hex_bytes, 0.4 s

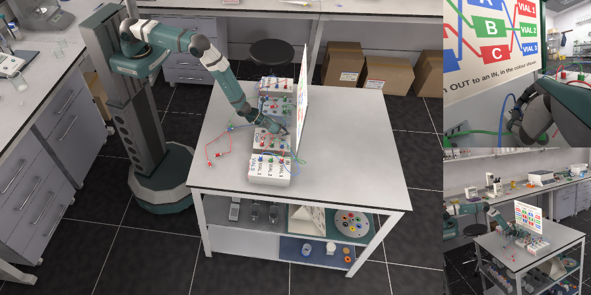R 261 1122 1052, 74 63 23, 38 -11 -92, 0, tips 19 35 105, 19 56 108, 6 45 63. Base. Camera 1173, -4 76 65, 100 5 0

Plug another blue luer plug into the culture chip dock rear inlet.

7C88087C97F0806818FF5800800800800800800800800800800800800
